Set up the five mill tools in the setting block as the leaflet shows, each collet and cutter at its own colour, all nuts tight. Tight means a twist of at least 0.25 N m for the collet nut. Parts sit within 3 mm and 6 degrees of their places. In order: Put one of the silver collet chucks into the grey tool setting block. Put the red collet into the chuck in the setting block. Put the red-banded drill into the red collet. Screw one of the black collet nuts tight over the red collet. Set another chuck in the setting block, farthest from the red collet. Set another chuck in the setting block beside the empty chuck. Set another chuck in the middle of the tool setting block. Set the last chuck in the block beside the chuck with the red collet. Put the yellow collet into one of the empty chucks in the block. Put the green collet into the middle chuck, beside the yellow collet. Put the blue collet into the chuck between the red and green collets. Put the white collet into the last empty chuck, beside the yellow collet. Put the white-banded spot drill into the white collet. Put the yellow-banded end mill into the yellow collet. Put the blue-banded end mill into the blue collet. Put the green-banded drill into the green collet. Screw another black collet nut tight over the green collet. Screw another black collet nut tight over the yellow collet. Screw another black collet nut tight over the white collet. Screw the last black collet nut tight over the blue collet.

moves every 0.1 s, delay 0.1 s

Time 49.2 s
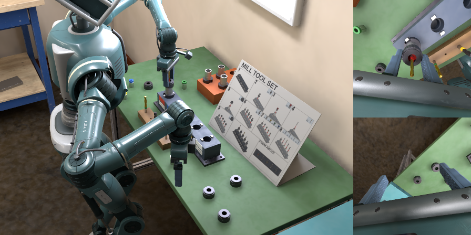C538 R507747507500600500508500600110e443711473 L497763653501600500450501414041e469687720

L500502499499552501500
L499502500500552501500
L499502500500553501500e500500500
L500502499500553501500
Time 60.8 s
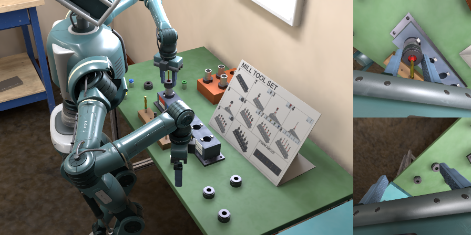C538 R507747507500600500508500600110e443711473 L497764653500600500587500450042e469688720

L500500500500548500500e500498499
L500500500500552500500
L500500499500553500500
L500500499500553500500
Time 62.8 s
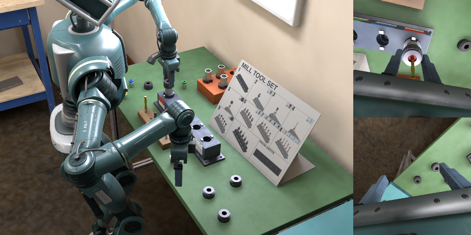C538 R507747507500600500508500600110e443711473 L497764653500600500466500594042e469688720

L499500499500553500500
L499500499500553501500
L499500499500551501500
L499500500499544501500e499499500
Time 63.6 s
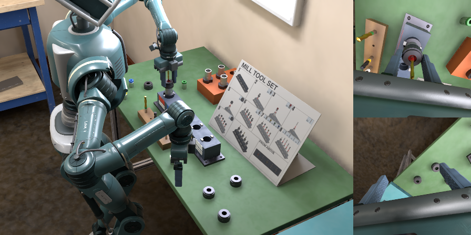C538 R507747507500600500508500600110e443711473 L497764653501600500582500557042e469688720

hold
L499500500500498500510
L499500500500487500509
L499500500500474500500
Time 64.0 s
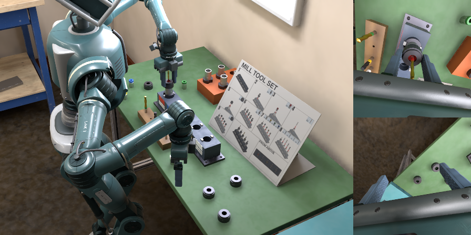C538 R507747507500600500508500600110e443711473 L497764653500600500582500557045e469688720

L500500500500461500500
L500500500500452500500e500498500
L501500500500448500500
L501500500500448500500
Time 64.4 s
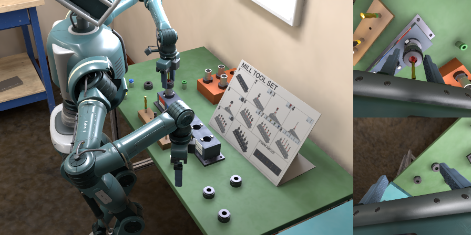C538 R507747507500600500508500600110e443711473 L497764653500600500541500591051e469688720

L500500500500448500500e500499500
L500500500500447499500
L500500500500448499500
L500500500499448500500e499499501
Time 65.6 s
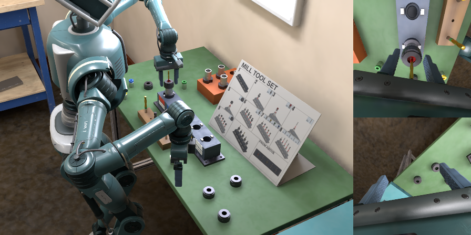C538 R507747507500600500508500600110e443711473 L497764653500600500407500464051e469688720

L500500500500447500500
L500500500500448500500
L500500500500448500500e500499500
L500500500501448500500
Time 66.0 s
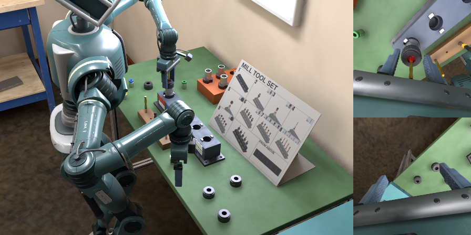C538 R507747507500600500508500600110e443711473 L497764653500600499461499408051e469689720

L500500500501448500500
L500500500500448500500e500499500
L500500500500448499500
L500500500500449499500
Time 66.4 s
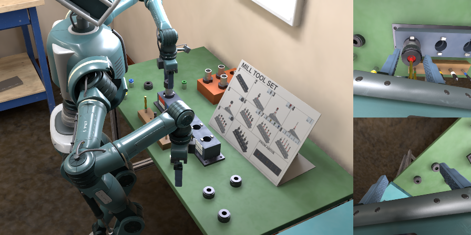C538 R507747507500600500508500600110e443711473 L497764653500600500537500407051e469688720

L500500500500457500500
L500500500500469500480e501498498
L500500500500494500500
L499500500500519500500
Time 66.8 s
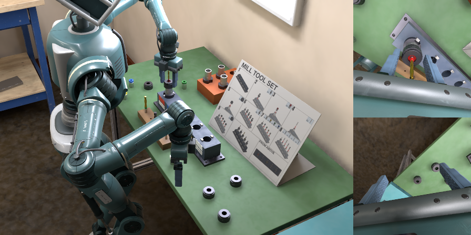C538 R507747507500600500508500600110e443711473 L497764653500600500585500448049e469688720

L500500500500537500500
L500500500500547501500
L500500500500551500500
L500500500500551500500e500498499
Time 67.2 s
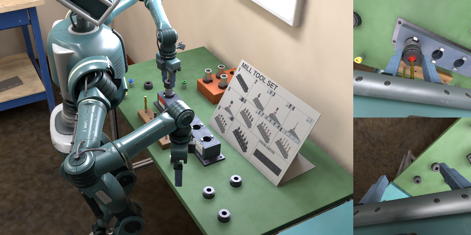C538 R507747507500600500508500600110e443711473 L497764653500600500552500415042e469688720

L500500499500551500500
L500500499500551500500
L500500499500552500500
L500500499500551500500e501499499
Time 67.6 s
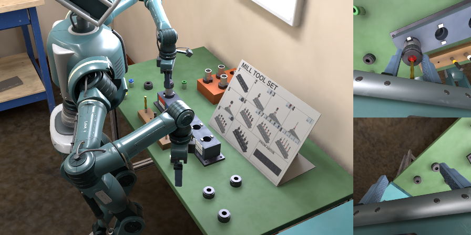C538 R507747507500600500508500600110e443711473 L497764653500600500478500402042e469688720

L500500499500551500500
L500500499499551500500
L500500498499551501500
L500500498500551501500e501497499
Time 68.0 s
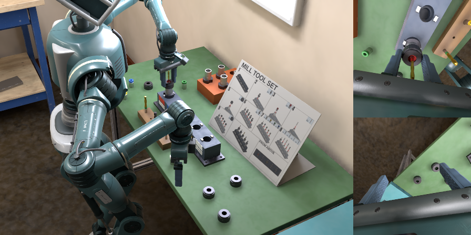C538 R507747507500600500508500600110e443711473 L497764653500600500416500445042e469688720

L500500498500551500500
L499500498499550500500
L499500498499543500500
L499500498499534501500
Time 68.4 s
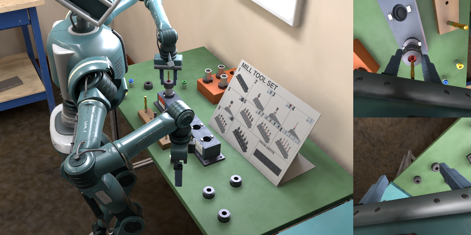C538 R507747507500600500508500600110e443711473 L497764653500600500402500518042e469688720

L499500498500526501500
L499500499500521500500e500498500
L499500499499520500500
L499500499499519501500
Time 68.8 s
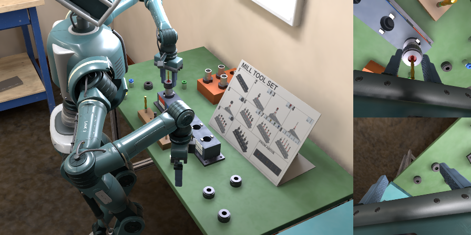C538 R507747507500600500508500600110e443711473 L497764653501600500418500557042e469688720

L499500499500518501500
L499500499500518500500
L499500499500518500500
L499500499500519500500
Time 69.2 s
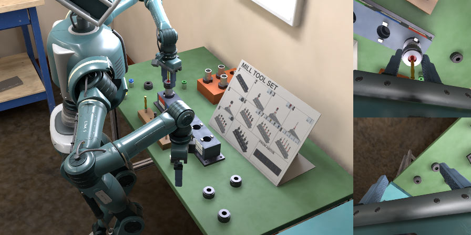C538 R507747507500600500508500600110e443711473 L497764653501600500437500578042e469688720

L499500499500519501500
L499500499500518501500e501498499
L499500499499518500500
L499500499499519500500
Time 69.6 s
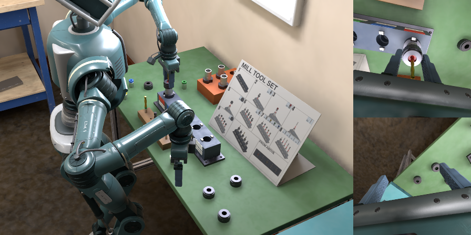C538 R507747507500600500508500600110e443711473 L497764653500600500461500592042e469688720

L499500499500518501500
L499500499500518501500
L499500499500518500500
L499500499499518500500
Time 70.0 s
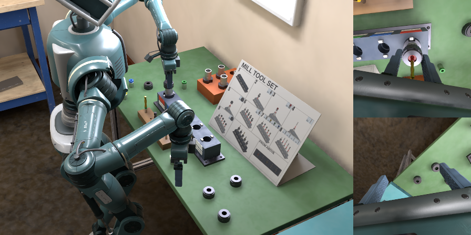C538 R507747507500600500508500600110e443711473 L497764653500600500488500599042e469688720

L499500499499519500500
L499500499500519500500e501497498
L499500499500518500500
L499500499500518501500
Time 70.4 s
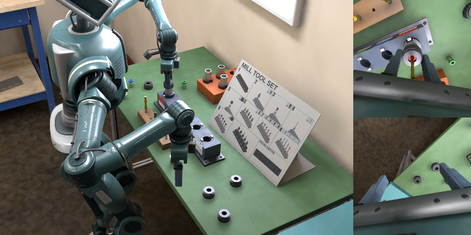C538 R507747507500600500508500600110e443711473 L497764653501600500516500599042e469688720

L499500499499518501500
L499500499499518500500
L499500499499518500500
L499500499500519500500
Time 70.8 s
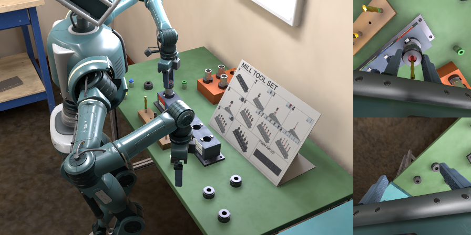C538 R507747507500600500508500600110e443711473 L497764653501600500542500591042e469688720

L499500499500519501500
L499500500500517501500
L499500500499510500500
hold
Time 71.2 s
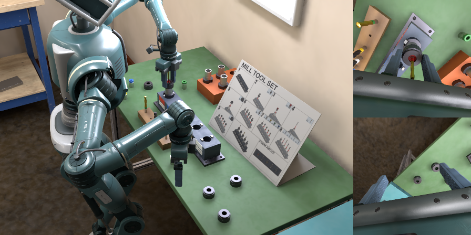C538 R507747507500600500508500600110e443711473 L497764653500600500566500575042e470689720

hold
L499500500500488501510
L499500500500474501509e500497500
L499500499500462500500
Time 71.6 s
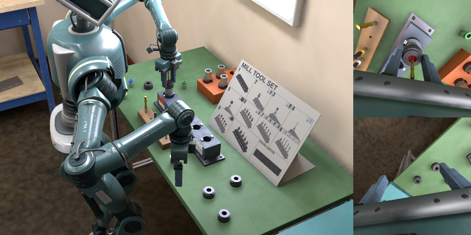C538 R507747507500600500508500600110e443711473 L497764653500600500563500578045e469689720

L500500500500455499500
L500500500500451500500
L500500500500451500500e500497500
L501500500500451500500
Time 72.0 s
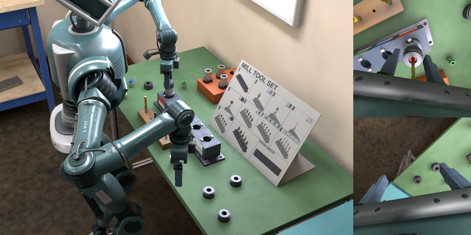C538 R507747507500600500508500600110e443711473 L497764653500600500504500600051e469689720

L500500500500451500500
L500500500500450500500
L500500500500451500500e500499500
L500500500500451499500
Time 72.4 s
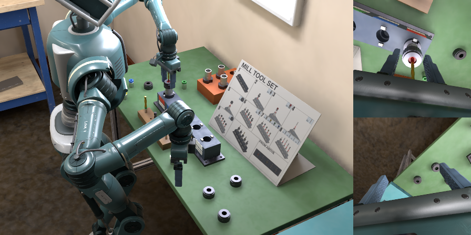C538 R507747507500600500508500600110e443711473 L497764653500600500435500576051e469689720

L500500500500452499500
L500500500500459500500
L500500500500470500479e500498500
L500500500500490500500
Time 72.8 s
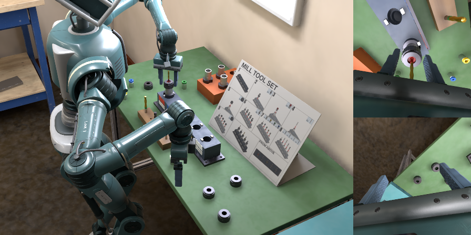C538 R507747507500600500508500600110e443711473 L497764653500600500402500517051e469689720

L500500500500509500500
L500500500500517500500
L500500500500519500500
L500500500500519500500
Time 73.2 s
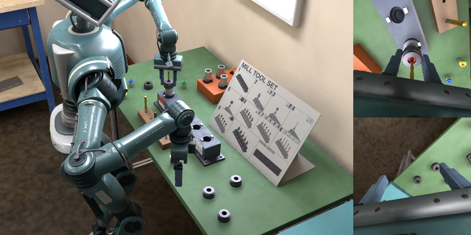C538 R507747507500600500508500600110e443711473 L497764653500600500402500519042e469688720

L500500500500519500500
L500500500500519500500
L500500500500518500500
L500500500500518500500
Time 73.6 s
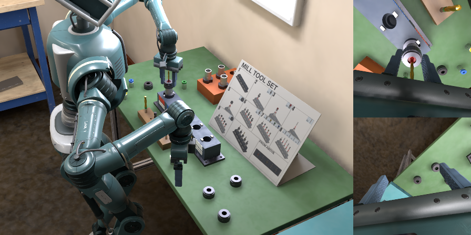C538 R507747507500600500508500600110e443711473 L497764653500600500412500547042e469689720

L500500500500518500500e500498500
L500500500500518500500
L500500500500518500500
L500500500500519500500
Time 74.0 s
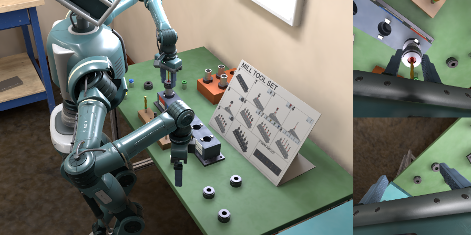C538 R507747507500600500508500600110e443711473 L497764653500600500427500569042e469688720

L500500500500519500500
L500500499500518500500
L501500499500518500500
L501500499500518500500
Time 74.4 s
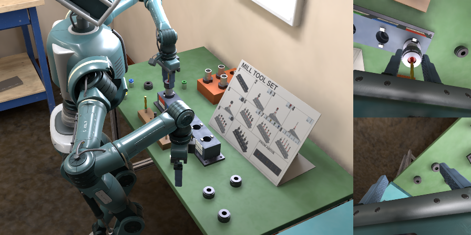C538 R507747507500600500508500600110e443711473 L497764653500600500450500586042e469689720

L500500499500518500500e500496500
L500500499500518500500
L501500499500519500500
L501500499500519500500
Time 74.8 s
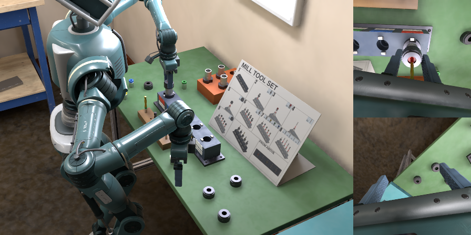C538 R507747507500600500508500600110e443711473 L497764653500600500475500597042e469688720

L501500499500518500500
L501500499500518500500
L501500499499519500500
L500500499499519500500
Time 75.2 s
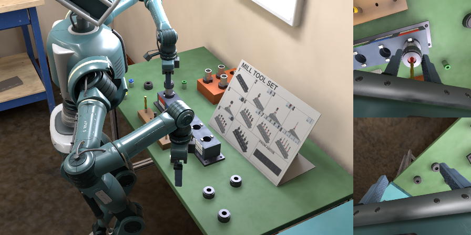C538 R507747507500600500508500600110e443711473 L497764653500600500503500600042e469688720

L500500499500518500500
L500500498500518500500
L501500498500518500500
L501500499499518500500
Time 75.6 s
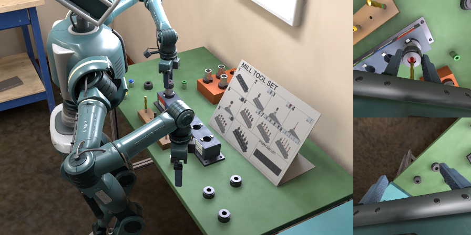C538 R507747507500600500508500600110e443711473 L497764653500600500531499595042e469689720

L500500499499519500500e499497500
L500500498499519500500
L500500498500518500500
L500500498500518500500
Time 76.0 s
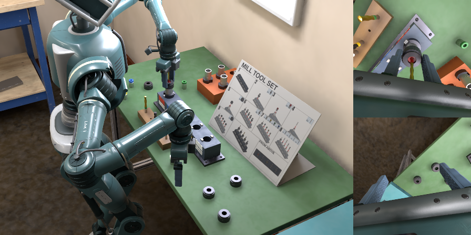C538 R507747507500600500508500600110e443711473 L497764653500600500556500583042e469688720

L500500498499517500500
L500500498499511500500
hold
hold
